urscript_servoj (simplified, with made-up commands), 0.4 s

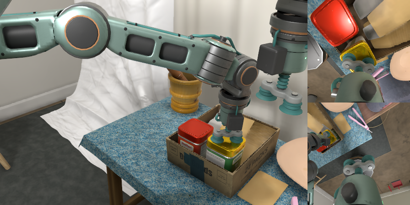R joints 143 -2 13 79 15 -63 -2, 610 -174 343, 0 0 -100, 0 -100 0, 40. L joints 101 -21 13 33 22 -67 66, 691 3 125, -1 0 -100, 89 -45 -1, 0. Torso joints 401. Camera 247 -440 571, 41 77 -49, 88 -47 0
right: servoj([2.4963, -0.0279, 0.2305, 1.3874, 0.2599, -1.1065, -0.0287])
right: rq_move(0)
left: servoj([1.7561, -0.3672, 0.2198, 0.5701, 0.3812, -1.1629, 1.1488])
left: rq_move(255)
set_torso([0.401])

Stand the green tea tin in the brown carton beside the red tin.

right: servoj([2.4939, -0.0284, 0.2300, 1.3845, 0.2598, -1.1079, -0.0290])
left: servoj([1.7242, -0.3699, 0.2064, 0.5453, 0.3737, -1.1577, 1.1523])
left: rq_move(0)
